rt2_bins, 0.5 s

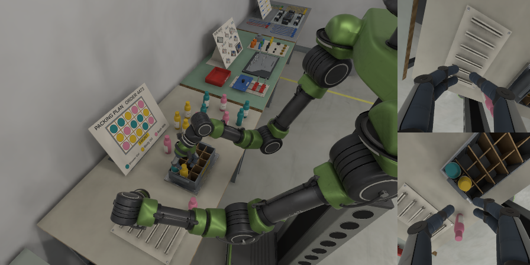R 539 -18 182, 0 -4 -100, -79 -61 3, 34, tips 0 -26 145, 12 25 146, -12 25 147. L 640 243 170, 0 0 -100, 6 -100 0, 19, tips 0 19 145, 12 -17 147, -12 -18 147. Base. Camera 411 588 1018, 9 -70 -71, -98 -17 4

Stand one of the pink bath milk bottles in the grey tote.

0 93 200 112 132 127 164 187 128 128 128 128 128 128 128 128 128 128 128 128 128 128 128 216 128 128 128 128 128 128 128 128 128 128 128 128
